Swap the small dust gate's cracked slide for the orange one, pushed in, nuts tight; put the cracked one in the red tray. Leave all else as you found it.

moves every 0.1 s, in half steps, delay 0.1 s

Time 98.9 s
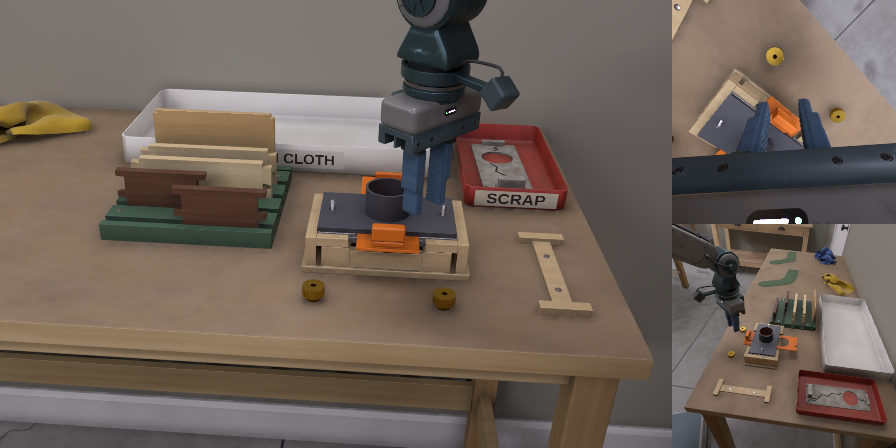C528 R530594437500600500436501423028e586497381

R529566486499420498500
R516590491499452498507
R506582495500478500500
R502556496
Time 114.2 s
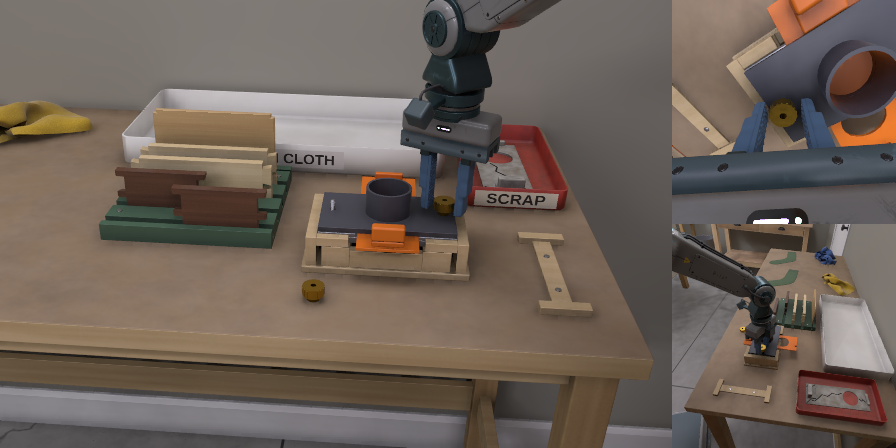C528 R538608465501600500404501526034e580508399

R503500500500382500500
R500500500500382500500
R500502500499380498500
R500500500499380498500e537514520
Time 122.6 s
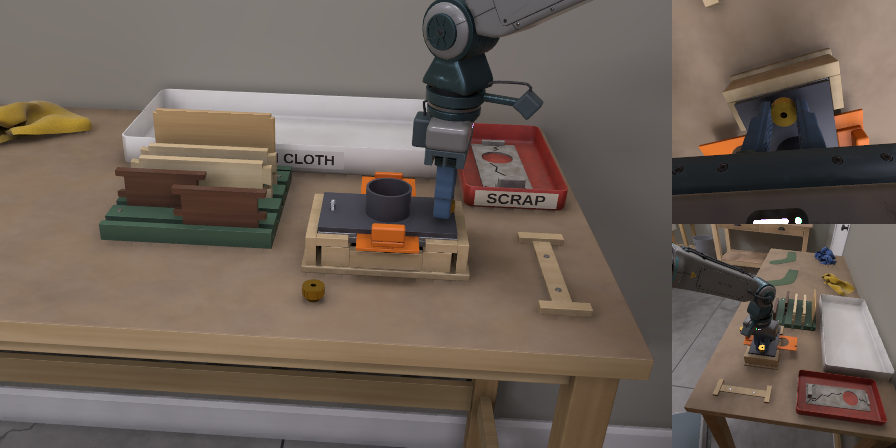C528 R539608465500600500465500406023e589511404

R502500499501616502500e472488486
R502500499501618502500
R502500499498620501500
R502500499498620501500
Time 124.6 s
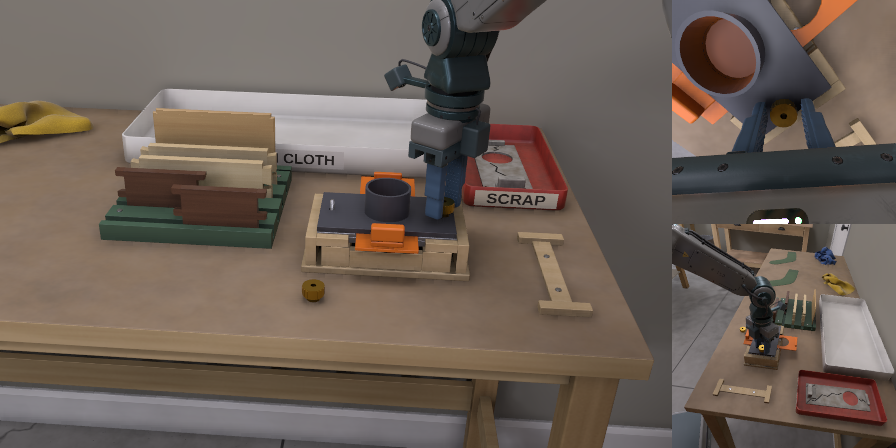C528 R538608465500600500559500581034e566507393

R502502499500460500500
R502500499500454500500
R500500500499428498500
R500500500499398498500
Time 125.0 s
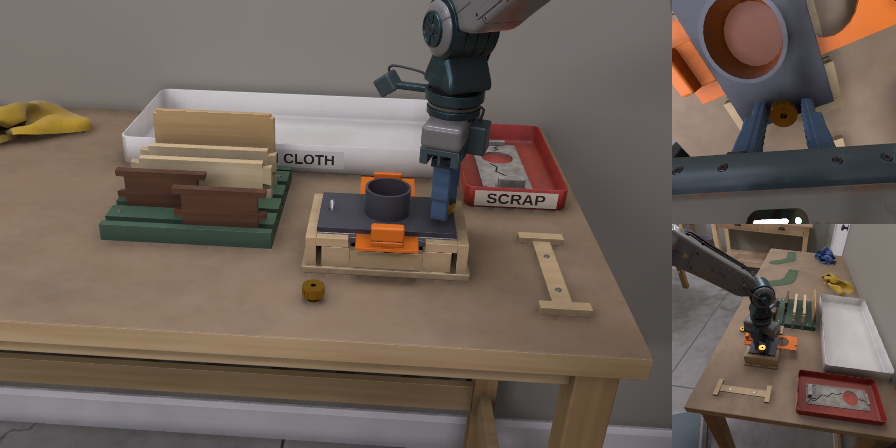C528 R538608465500600500530500595034e568507394

R501500502500384500500
R502500499500380500500e534502512
R502500499499380498500
R500500500499380498500
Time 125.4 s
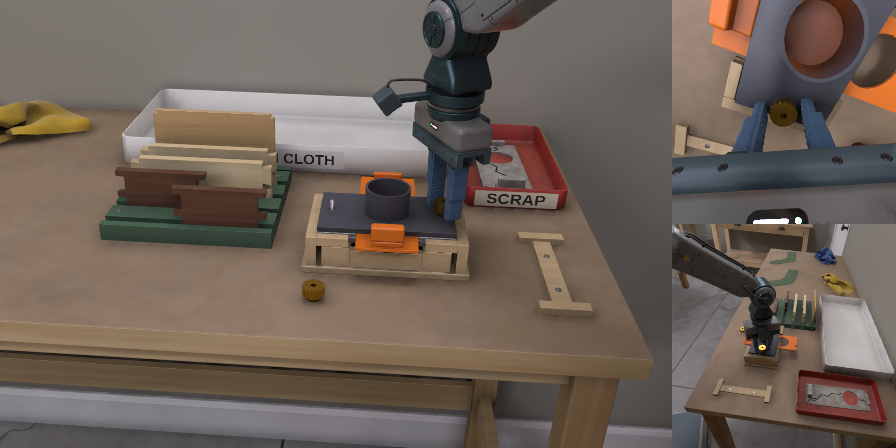C528 R538608465500600500451500587034e574507397

R498500501500382500500
R500500500500382500500
R502500499500380500500
R500500500500380500500e536510515
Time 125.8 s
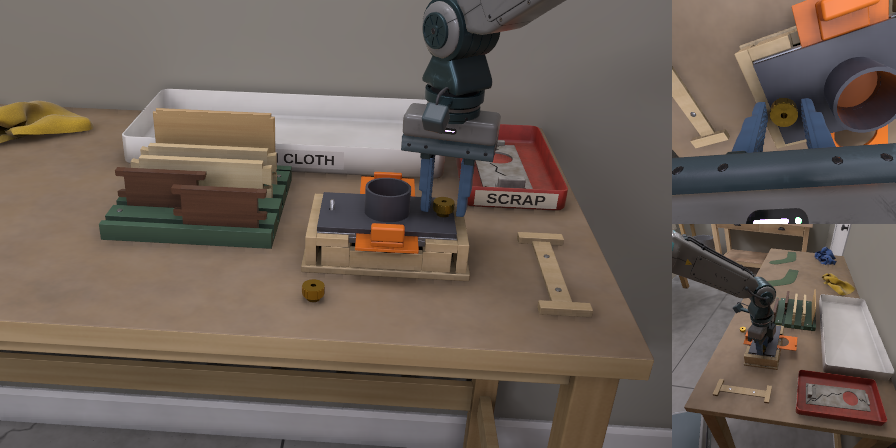C528 R539608465500600500400500505034e581508400

R500500500500380500500
R500500500499382498500
R500500500500382497500
R500500500502380499500e536516518
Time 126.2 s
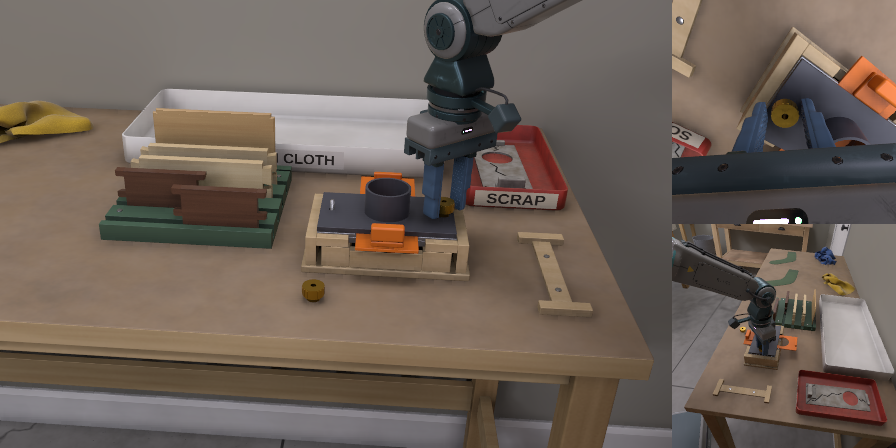C528 R539608465500600500426500433034e587510402

R502500499500380500500
R500500500500382500500
R500500500500382500500
R500500500500380500500
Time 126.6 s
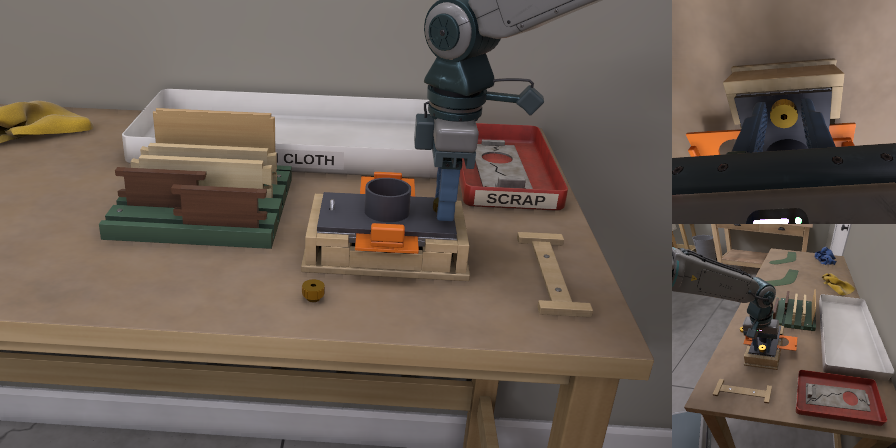C528 R539608465500600500506500400034e594514406

R500500500502380499500e537528523
R499500498502380499500
R502500499500382500500
R500500500500390500500
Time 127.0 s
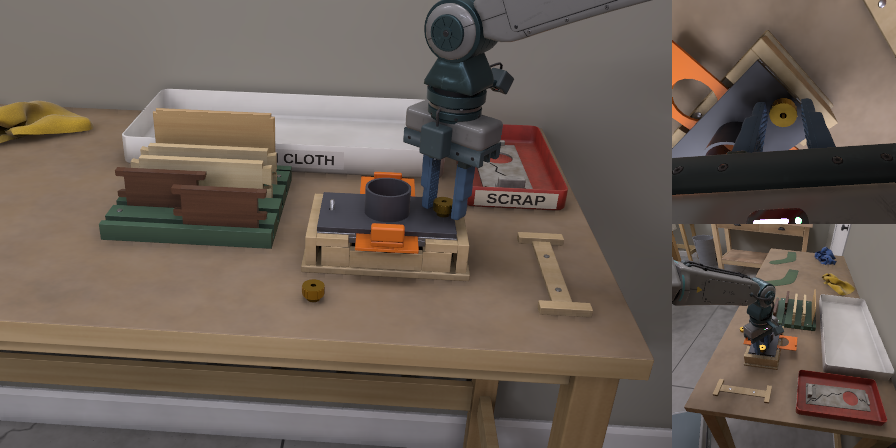C528 R539608465500600500582500443034e602520411

R500500500500430500500
R500500500500482500481
R500500500500546500500e491490494
R500500500500596500500
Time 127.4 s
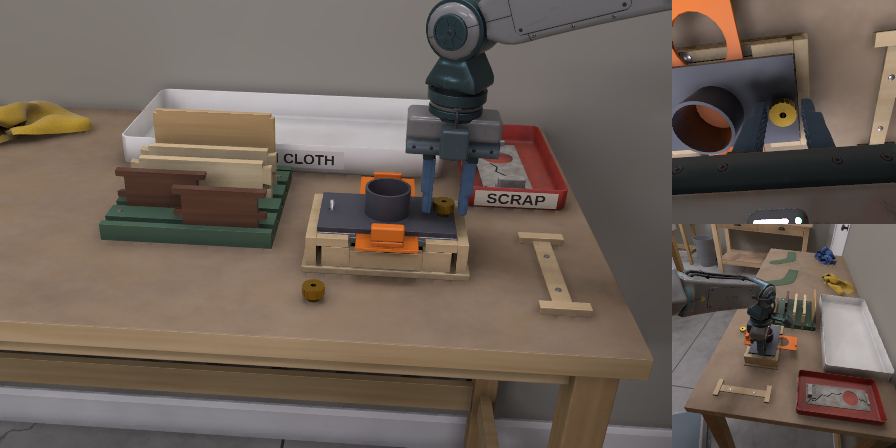C528 R539608465499600500600501491032e606523413

R500500500500616500500
R500500500500620500500
R500500500500620500500e467474479
R500500500500620500500
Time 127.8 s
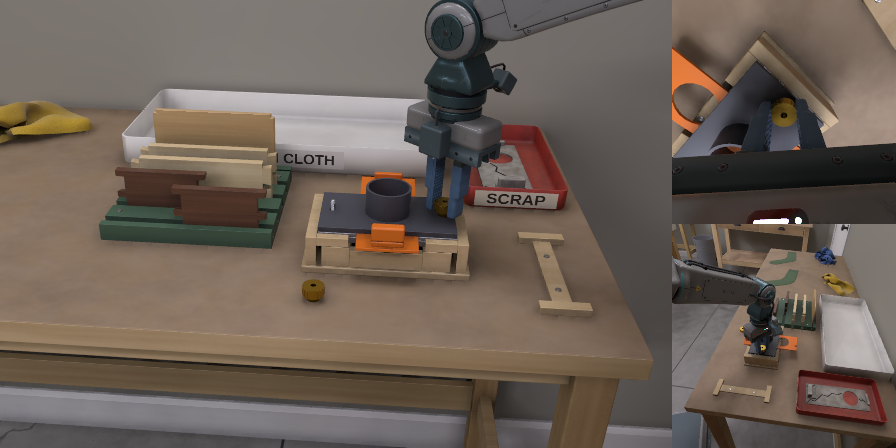C528 R539608465500600500554500416023e598516408

R500500500498620501500
R500500500500620503500
R500500500500618500500
R500500500500618500500e469486485
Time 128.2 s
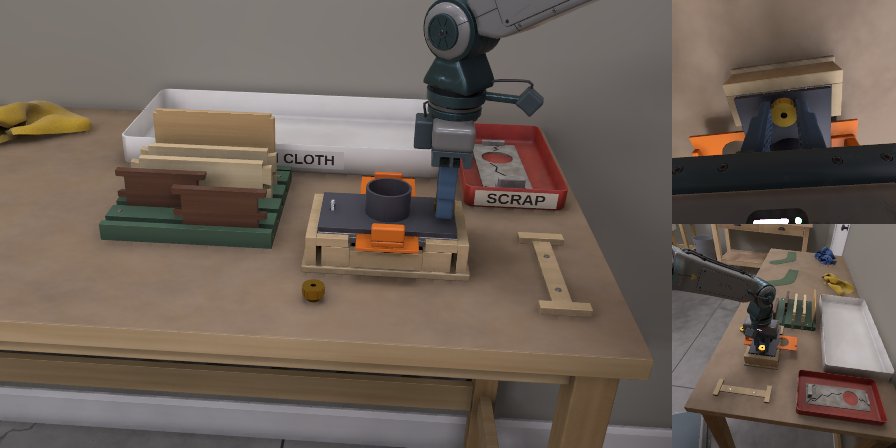C528 R539608465500600500479500402023e592512405

R500500500500620500500
R500500500500620500500
R500500500501620502500
R500500500501616502500
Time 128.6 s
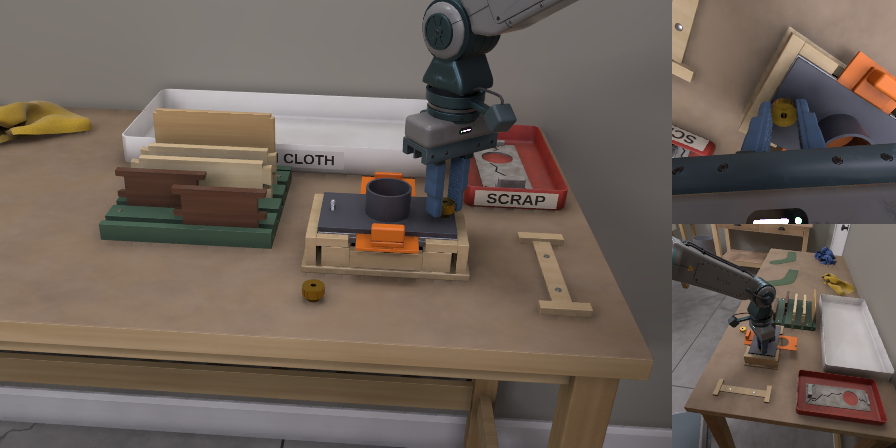C528 R539608465501600500411501455023e584509401

R500500500500594500500
R500500500500570500500
R500500500500498500500
hold
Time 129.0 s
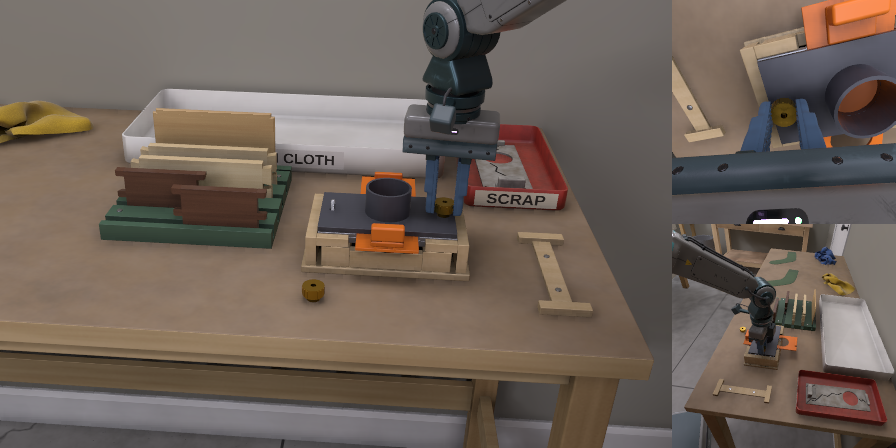C528 R539608465501600500403501524023e579508399

hold
hold
hold
R500500500500508500500
R500500500500518500490
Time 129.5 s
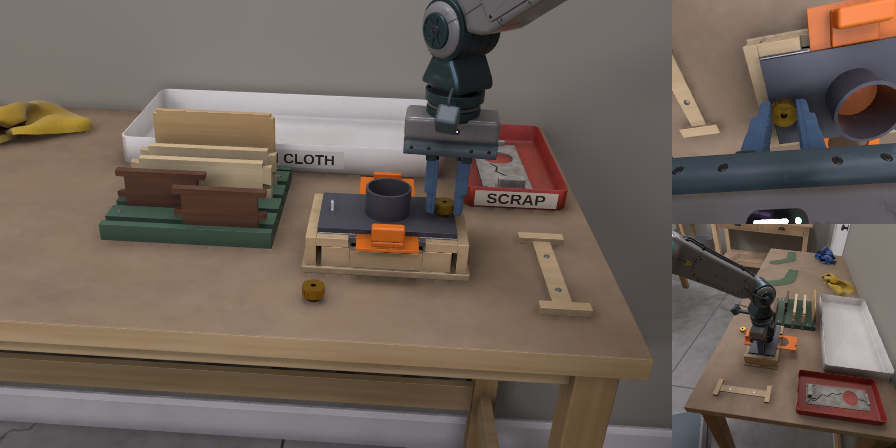C528 R539608465501600500401501513023e579508399

R500500500500518500500
hold
hold
hold
